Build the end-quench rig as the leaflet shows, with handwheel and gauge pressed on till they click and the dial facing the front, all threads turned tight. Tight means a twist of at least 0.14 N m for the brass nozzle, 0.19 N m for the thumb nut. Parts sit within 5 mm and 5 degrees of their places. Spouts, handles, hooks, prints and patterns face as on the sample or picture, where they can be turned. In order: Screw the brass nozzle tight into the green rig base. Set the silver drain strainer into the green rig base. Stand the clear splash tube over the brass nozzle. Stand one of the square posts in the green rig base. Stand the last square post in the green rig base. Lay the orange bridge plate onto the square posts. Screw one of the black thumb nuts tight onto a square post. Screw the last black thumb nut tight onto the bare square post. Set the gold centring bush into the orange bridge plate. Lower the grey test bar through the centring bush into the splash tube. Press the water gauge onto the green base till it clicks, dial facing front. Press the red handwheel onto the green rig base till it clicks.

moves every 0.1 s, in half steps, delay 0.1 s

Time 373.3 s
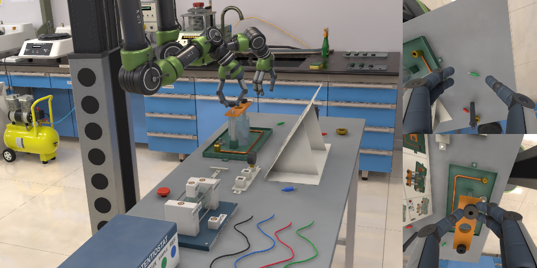C518 R523613683500600500401500511020t500481646i512519646m488518647e451573619 L563622760500600500571500571056t500537645i512464647m488463646e467573724

R502518499
R502518499
R500516500
R498514499500504500500
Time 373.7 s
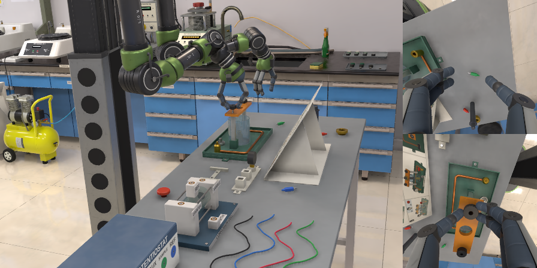C518 R524615683500600500401500511020t500481646i512519646m488518647e451573619 L563622760500600500571500571056t500537645i512464647m488463646e467573724

R498510499500528500500
R499506498500558500500
R499500498500578500500
R497500497500582500500
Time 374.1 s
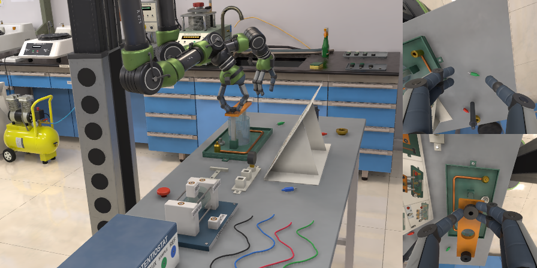C518 R524617683500600500403500524020t500481646i512519646m488518647e452572620 L563622760500600500571500571056t500537645i512464647m488463646e467573724

R499498498498560499500
hold
hold
hold
